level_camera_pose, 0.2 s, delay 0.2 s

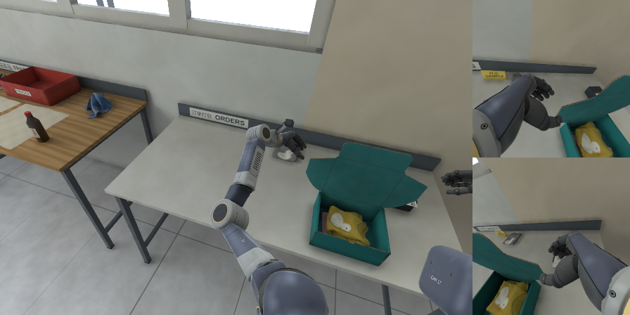R 781 615 581, -71 65 28, 37 -1 93, 51, tips 15 14 125, 21 79 125, 4 80 126, -12 80 122, -28 82 109. L 289 618 749, 74 65 -20, -27 0 -96, 50, tips 15 -15 125, 21 -79 126, 4 -80 126, -13 -80 122, -28 -82 110. Base. Camera 923, 2 66 75, 100 -4 0
R695654395429565528537499593051t500500500i500500500m500500500r500500500l500500500 L572654437574565480473500404050t500500500i500500500m500500500r500500500l500500500 B500500500

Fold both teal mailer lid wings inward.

R690658398430564530539500592051t500499500i500500501 L577659436574564480474500403050l500501500
